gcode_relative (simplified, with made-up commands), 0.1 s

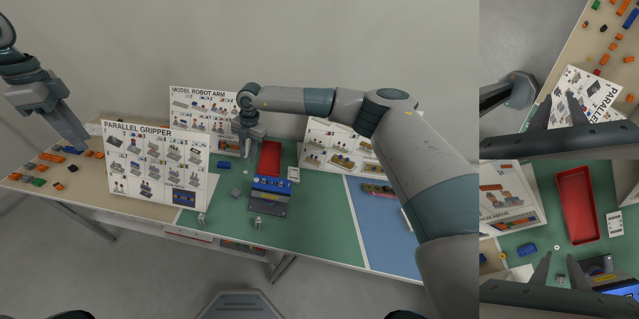R 636 -32 109, -1 -1 -100, -57 -82 1, 37. L 501 440 306, 0 0 -100, 91 42 0, 37. Base. Head 0 46. Camera 137 3 611, 69 0 -72, 0 -100 0

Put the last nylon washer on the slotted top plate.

T1 G91 G1 X-0.2 Y0.6 Z0.6 A0.3 B-0.1 C0.4 S37.5
